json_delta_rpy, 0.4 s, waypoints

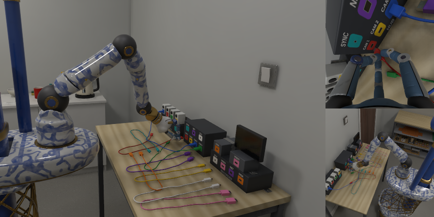R 639 72 44, 74 -2 -67, -67 1 -74, 5, tips 0 -5 143, 15 2 146, -13 2 146. Base. Camera 59 -1050 547, 38 88 -27, 92 -39 4

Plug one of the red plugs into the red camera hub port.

{"arm": {"position": {"x": 3.2, "y": -0.7, "z": -1.2}, "rotation": {"roll": 0.0, "pitch": -0.5, "yaw": 0.0}, "grip": 0.00, "thumb": {"thumb_x": 0.0, "thumb_y": 5.3, "thumb_z": -3.0}, "index": {"index_x": -20.0, "index_y": -5.0, "index_z": -10.0}, "middle": {"middle_x": 18.0, "middle_y": -5.8, "middle_z": -9.6}}}
